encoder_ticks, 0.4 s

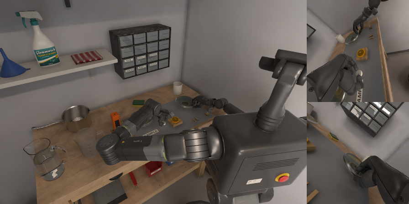R joints 40 16 -38 72 49 -30 -16, 641 -38 47, 41 31 -86, 69 51 52, 0, tips 16 40 123, 21 55 125, 5 55 125, -12 61 121, -28 52 109. L joints 43 68 -48 120 68 -59 10, 417 244 112, 0 -1 -100, -80 60 -1, 7, tips 18 -30 107, 18 -61 108, 6 -44 69, -10 -41 61, -21 -40 55. Torso joints 365. Base. Camera -356 409 836, 81 -11 -58, -14 -99 -1
2504,2230,1610,2865,2607,1709,1871,0,16,40,123,21,55,125,5,55,125,-12,61,121,-28,52,109,2533,2816,1507,3417,2826,1380,2161,7,18,-30,107,18,-61,108,6,-44,69,-10,-41,61,-21,-40,55,365,0,0,2048

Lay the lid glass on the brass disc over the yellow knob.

2505,2237,1622,2928,2570,1656,1916,0,21,78,100,19,31,113,5,43,119,-12,57,119,-28,53,109,2532,2817,1507,3417,2826,1380,2161,5,18,-32,106,19,-58,106,6,-44,68,-10,-40,61,-21,-40,55,365,0,0,2048
